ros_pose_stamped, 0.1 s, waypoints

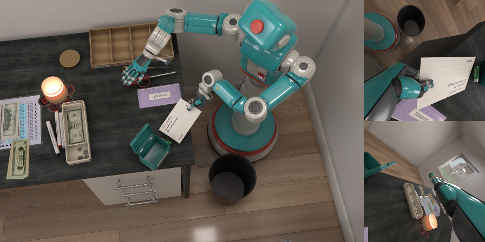R 445 -292 981, 33 -3 -94, 94 -8 33, 21, tips 37 68 49, 18 97 62, 3 101 68, -11 96 64, -27 82 55. L 361 -128 792, 87 -38 -32, 23 -28 93, 0, tips 11 -28 81, 14 -33 83, 4 -31 82, -9 -29 80, -17 -30 72. Camera 912 260 2253, -31 -24 -92, -61 79 0
right_pose: {position: {x: 0.4448, y: -0.2916, z: 0.9806}, orientation: {x: 0.727, y: 0.666, z: 0.114, w: 0.124}}
right_gripper: {position: 0.0208}
right_thumb: {thumb_x: 0.0365, thumb_y: 0.0683, thumb_z: 0.0494}
right_index: {index_x: 0.0180, index_y: 0.0967, index_z: 0.0617}
right_middle: {middle_x: 0.0032, middle_y: 0.1013, middle_z: 0.0676}
right_ring: {ring_x: -0.0113, ring_y: 0.0955, ring_z: 0.0644}
right_little: {little_x: -0.0265, little_y: 0.0822, little_z: 0.0551}
left_pose: {position: {x: 0.3610, y: -0.1281, z: 0.7921}, orientation: {x: 0.714, y: 0.389, z: 0.357, w: 0.460}}
left_gripper: {position: 0.0000}
left_thumb: {thumb_x: 0.0106, thumb_y: -0.0279, thumb_z: 0.0814}
left_index: {index_x: 0.0139, index_y: -0.0328, index_z: 0.0828}
left_middle: {middle_x: 0.0039, middle_y: -0.0310, middle_z: 0.0824}
left_ring: {ring_x: -0.0087, ring_y: -0.0290, ring_z: 0.0797}
left_little: {little_x: -0.0175, little_y: -0.0299, little_z: 0.0719}

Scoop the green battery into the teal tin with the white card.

right_pose: {position: {x: 0.4449, y: -0.2916, z: 0.9806}, orientation: {x: 0.727, y: 0.666, z: 0.113, w: 0.124}}
right_gripper: {position: 0.0210}
right_index: {index_x: 0.0180, index_y: 0.0968, index_z: 0.0617}
right_middle: {middle_x: 0.0032, middle_y: 0.1012, middle_z: 0.0670}
right_ring: {ring_x: -0.0113, ring_y: 0.0956, ring_z: 0.0643}
right_little: {little_x: -0.0269, little_y: 0.0818, little_z: 0.0549}
left_pose: {position: {x: 0.3621, y: -0.1294, z: 0.7838}, orientation: {x: 0.713, y: 0.398, z: 0.344, w: 0.463}}
left_thumb: {thumb_x: 0.0121, thumb_y: -0.0589, thumb_z: 0.0584}
left_index: {index_x: 0.0109, index_y: -0.0103, index_z: 0.0688}
left_middle: {middle_x: 0.0030, middle_y: -0.0233, middle_z: 0.0778}
left_ring: {ring_x: -0.0072, ring_y: -0.0262, ring_z: 0.0778}
left_little: {little_x: -0.0174, little_y: -0.0306, little_z: 0.0726}
